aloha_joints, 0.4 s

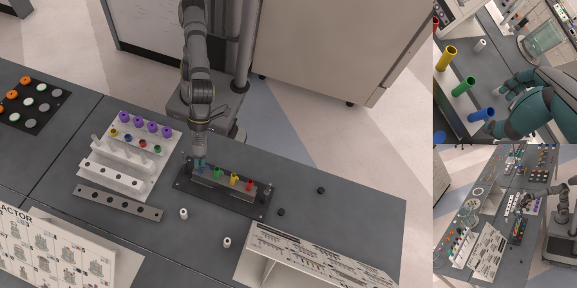R joints -15 -3 13 100 -9 49 16, 444 197 162, -4 -3 -100, 96 28 -4, 44, tips 13 12 104, 20 70 105, 5 69 105. Torso joints 377. Base. Camera 830 388 990, -47 -17 -86, -38 93 2
[-0.271, -0.048, 0.222, 1.747, -0.164, 0.860, 0.276, 0.55, 0.013, 0.012, 0.104, 0.020, 0.070, 0.105, 0.005, 0.069, 0.105, 0.377, 0.000, 0.000, 0.000]

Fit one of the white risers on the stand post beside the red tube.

[-0.271, -0.046, 0.223, 1.718, -0.161, 0.887, 0.271, 0.56, 0.013, 0.011, 0.104, 0.020, 0.068, 0.105, 0.005, 0.068, 0.106, 0.377, 0.000, 0.000, 0.000]
